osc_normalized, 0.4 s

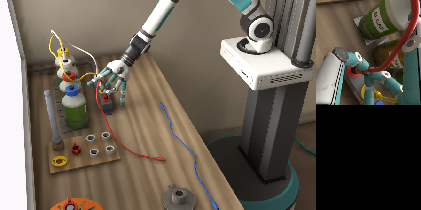R 729 -21 88, 72 21 -66, 25 -97 -3, 5, tips 0 -13 133, 99 -32 141, 4 6 129, -6 10 132, -97 -32 142. Base. Camera 909 1335 998, -24 -77 -59, -95 30 0

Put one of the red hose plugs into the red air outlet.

[-0.005, 0.001, -0.100, 0.008, -0.003, 0.000, 1.00, 0.000, 0.001, -0.007, 0.000, 0.000, 0.000, 0.000, 0.000, 0.000, 0.001, -0.006, -0.007, 0.000, 0.000, 0.000, 0.000, 0.000, 0.000]
